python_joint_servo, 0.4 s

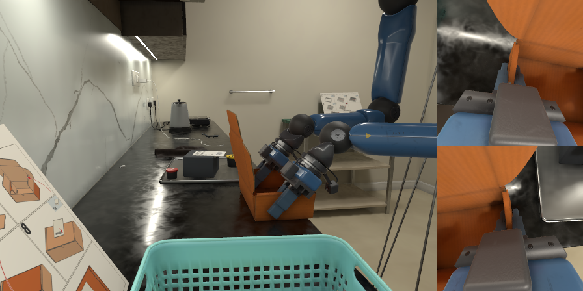R joints -12 -3 93 -13 -52 17, 554 -153 887, 65 -4 -76, -2 -100 4, 13. L joints -24 2 88 -18 -53 28, 557 67 886, 65 -1 -76, -2 -100 -1, 14. Torso joints 788. Base. Camera 763 712 1167, -12 -98 -18, -99 12 -1
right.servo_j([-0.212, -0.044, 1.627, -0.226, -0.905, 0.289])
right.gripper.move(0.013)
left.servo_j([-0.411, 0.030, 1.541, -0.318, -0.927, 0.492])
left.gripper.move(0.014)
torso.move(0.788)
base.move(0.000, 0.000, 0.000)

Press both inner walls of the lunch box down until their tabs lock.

right.servo_j([-0.191, -0.058, 1.634, -0.179, -0.861, 0.264])
right.gripper.move(0.004)
left.servo_j([-0.418, 0.020, 1.541, -0.351, -0.908, 0.533])
left.gripper.move(0.004)
torso.move(0.787)
